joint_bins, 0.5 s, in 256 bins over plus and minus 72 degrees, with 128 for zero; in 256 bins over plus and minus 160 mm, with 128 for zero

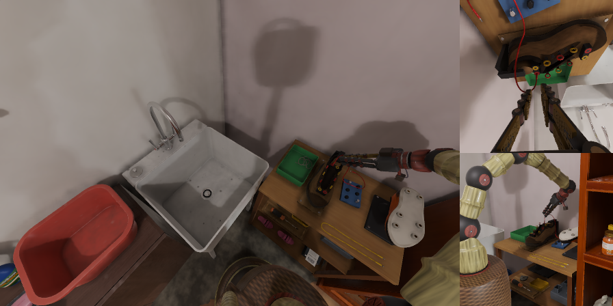R joints 10 23 28 73 49 68 -117, 705 78 206, 9 70 -71, -99 13 0, 21. Torso joints 160. Base. Head 39 54. Camera 37 236 842, 46 37 -81, 62 -78 0

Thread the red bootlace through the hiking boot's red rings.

117 123 119 133 85 98 213 43 128 128 128 128 128 128
